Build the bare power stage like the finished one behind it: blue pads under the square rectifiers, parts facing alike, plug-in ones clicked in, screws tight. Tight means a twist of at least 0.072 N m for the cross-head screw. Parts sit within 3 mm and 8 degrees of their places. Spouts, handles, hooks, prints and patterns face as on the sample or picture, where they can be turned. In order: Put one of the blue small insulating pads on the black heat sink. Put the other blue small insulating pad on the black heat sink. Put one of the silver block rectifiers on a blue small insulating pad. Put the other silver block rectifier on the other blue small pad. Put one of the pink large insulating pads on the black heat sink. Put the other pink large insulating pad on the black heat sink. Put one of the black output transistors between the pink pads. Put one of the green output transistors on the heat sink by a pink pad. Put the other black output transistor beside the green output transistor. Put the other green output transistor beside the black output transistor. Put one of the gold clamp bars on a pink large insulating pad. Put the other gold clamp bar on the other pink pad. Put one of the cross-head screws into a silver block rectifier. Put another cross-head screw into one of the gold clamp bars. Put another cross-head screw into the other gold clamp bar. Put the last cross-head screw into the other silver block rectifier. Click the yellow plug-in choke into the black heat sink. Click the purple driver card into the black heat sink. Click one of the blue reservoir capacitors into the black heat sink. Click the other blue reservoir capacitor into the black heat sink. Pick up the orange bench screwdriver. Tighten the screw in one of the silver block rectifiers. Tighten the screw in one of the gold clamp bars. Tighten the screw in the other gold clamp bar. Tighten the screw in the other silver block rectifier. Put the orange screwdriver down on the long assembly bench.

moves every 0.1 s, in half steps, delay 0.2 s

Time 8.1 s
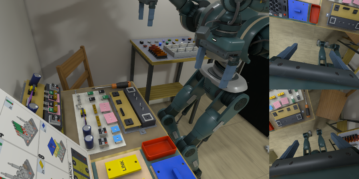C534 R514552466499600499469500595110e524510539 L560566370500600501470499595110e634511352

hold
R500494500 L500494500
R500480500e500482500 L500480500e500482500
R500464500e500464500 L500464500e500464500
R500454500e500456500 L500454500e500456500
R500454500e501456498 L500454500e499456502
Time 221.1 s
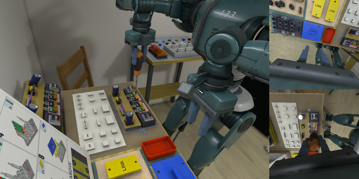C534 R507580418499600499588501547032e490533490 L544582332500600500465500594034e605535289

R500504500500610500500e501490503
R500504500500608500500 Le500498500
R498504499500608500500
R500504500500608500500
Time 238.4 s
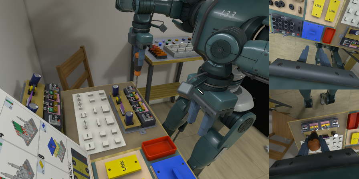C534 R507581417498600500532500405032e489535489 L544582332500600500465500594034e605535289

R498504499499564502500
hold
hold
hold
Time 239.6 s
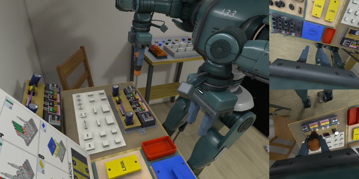C534 R507580417498600499540500409032e489534489 L544582332500600500465500594034e605534289

R500500500500392500500
R500500500500392500500e501500503
R500500500500394500500
R500500500500392500500
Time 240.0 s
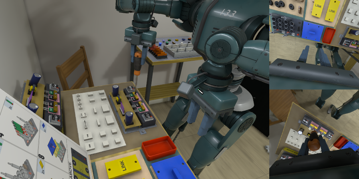C534 R507580417498600498594501466032e489536490 L544582332500600500465500594034e605534289

R500500500500392500500
R502500501500394500500
R502500501500394500500
R500500500500394500500
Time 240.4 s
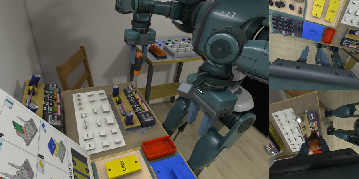C534 R507580417499600498589501545032e489537490 L544582332500600500465500594034e605535289

R500500500500394500500e499498497
R502500501500392500500
R502500501500394500500
R500500500500392500500
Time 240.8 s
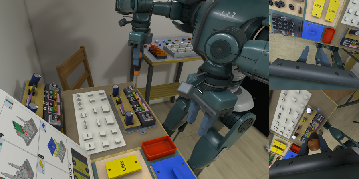C534 R507580417500600499529501596032e489539489 L544582332500600500465500594034e605535289

R500500500502394501500
R500500500500394500500
R499500502500394500500
R497500501500394500500e500496500
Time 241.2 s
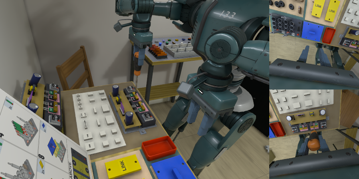C534 R507580417500600500450500587032e489540488 L544582332501600500465500594034e605535289

R500500500500394500500
R500500500500400500500
R500504500500438500500
R500508500500486500500
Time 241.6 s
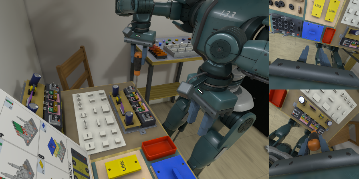C534 R507580418500600501403500524032e489540488 L544582332501600500465500594034e605535289

R500508500499542502500
R500506500499586502500
R498506499500606500500
R499504497500610500500
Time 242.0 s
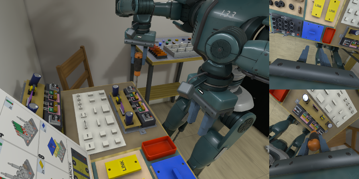C534 R507581418499600501404499529032e489541488 L544582332500600500465500594034e605535289

R501506498500610500500
R500506500497610501500
R500506500497610501500
R499504497498610499500e501496504
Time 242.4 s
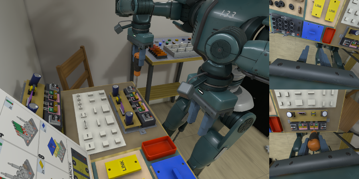C534 R507581417500600501456499590032e489541488 L544582332500600500465500594034e605535289

R499506497498612499500
R501506498498612499500
R500506500497610501500
R500506500497610501500
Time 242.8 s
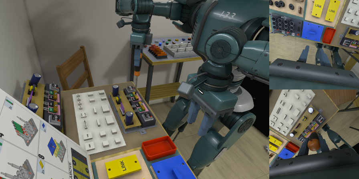C534 R507581417500600500536500593032e489540489 L544582332500600500465500594034e605536289

R499504497498610499500e501494504
R499504497498608499500
R499504497497610501500
R498506499497610501500
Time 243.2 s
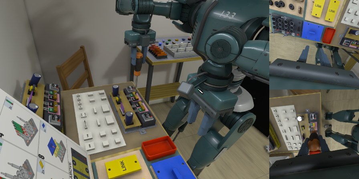C534 R507581417500600499593501538032e489539489 L544582332500600500465500594034e605535289

R498504499497612501500
R498504499497612501500
R498504499497610501500
R498506499497610501500e501490503
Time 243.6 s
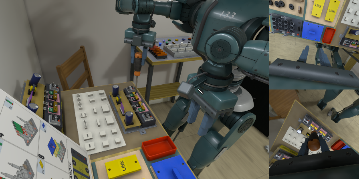C534 R507581417499600499591501458032e489538489 L544582332500600500465500594034e605535289

R499506497497610501500
R499504497499610502500
R498506499499610502500
R498504499497602501500
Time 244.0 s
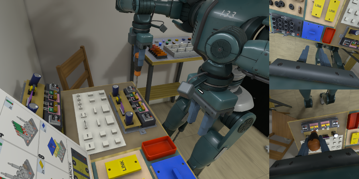C534 R507581417498600500532500405032e489536489 L544582332500600500465500594034e605535289

R498500499497558501500
R498496499497506501500
R498494499499454502500
R499496497499414502500
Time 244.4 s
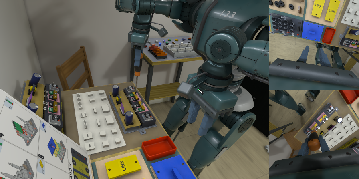C534 R507581417498600500477500403032e489535489 L544583332501600500465500594034e605535289

R501500498500396500500
R500500500500394500500
R500500500500394500500e501500504
R500500500500394500500
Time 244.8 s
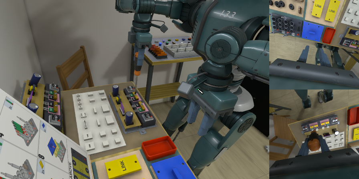C534 R507580417498600499540500408032e489536489 L544582332500600500465500594034e605535289

R500500500500394500500
R500500500500392500500
R500500500500392500500
R502500501500392500500
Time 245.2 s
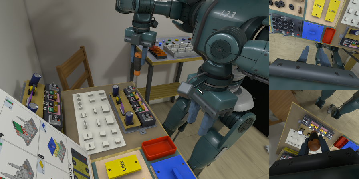C534 R507580417498600498594501466032e489537490 L544582332500600500465500594034e605535289

R502500501500394500500
R500500500500394500500
R500500500500394500500e500500500
R500500500500394500500
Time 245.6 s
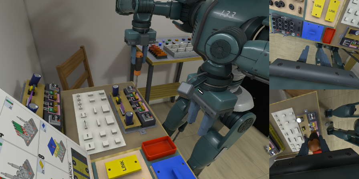C534 R507580417499600498589502545032e489539490 L544582332500600500465500594034e605535289

R500500500500394500500
R500500500502392501500
R500500500500392500500
R500500500500394500500
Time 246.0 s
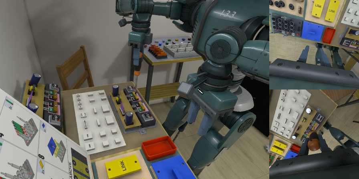C534 R507580417500600499529501596032e489540489 L544582332501600500465500594034e605535289

R501500503500392500500
R502500501500394500500e499482502
R500500500500394500500e499472502
R498498499500394500500
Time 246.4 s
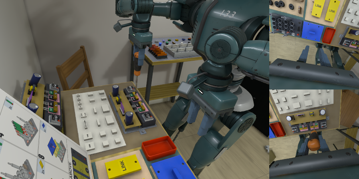C534 R507580418501600500450500587032e489541488 L544582332501600500465500594034e605535289

R500498500500394500500
R500500500500400500500
R500500500500438500500
R500500500500478500500
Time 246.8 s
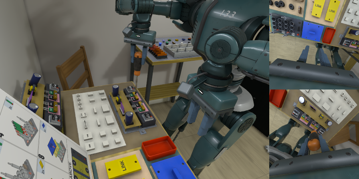C534 R507580417500600501403500525032e489539488 L544582332501600500465500594034e605535289

hold
hold
R500504500
R500508500499508502500
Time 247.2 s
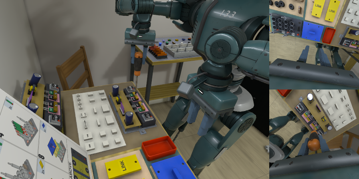C534 R507580417500600501400500507032e489539488 L544582332500600500465500594034e605535289

R500508500499544502500
R500504500500586500500e499492504
R498504499500606500500
R500504500498608499500
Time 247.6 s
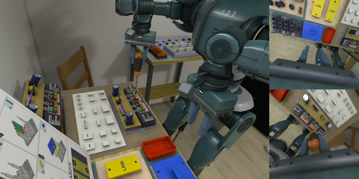C534 R507581418499600501404499529032e489539488 L544582332500600500465500594034e605535289

R500504500498610499500
R500504500500610500500
R501504498500610500500
R501504498498610499500
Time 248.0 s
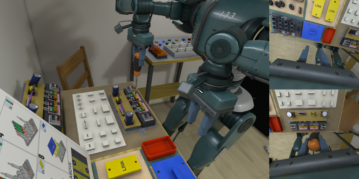C534 R507581418500600500456500590032e489538489 L544582332500600500465500594034e605535289

R501504498498610499500
R501504498498610499500
R501504498498610499500e501494504
R499504497497610501500
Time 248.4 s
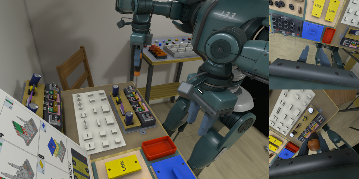C534 R507581417500600500535500594032e489537489 L544582332500600500465500594034e605535289

R499504497497608501500
R498504499497606501500
R498504499497608501500e501494503
R498504499497608501500
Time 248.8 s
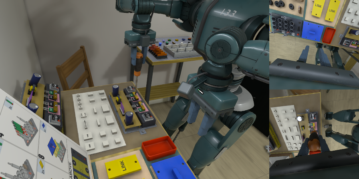C534 R507581417499600499593501537032e489536490 L544583332501600500465500594034e605534289

R499504497497608501500
R499504497497610501500e501490504
R498504499497608501500
R498504499497608501500
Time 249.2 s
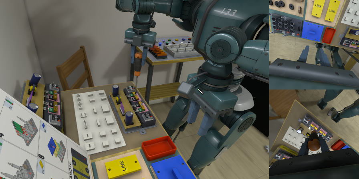C534 R507581417498600499591501458032e489535490 L544583332500600500465500594034e605534289

R498504499497608501500
R498504499498608499500
R498504499500610500500
R498504499499600502500
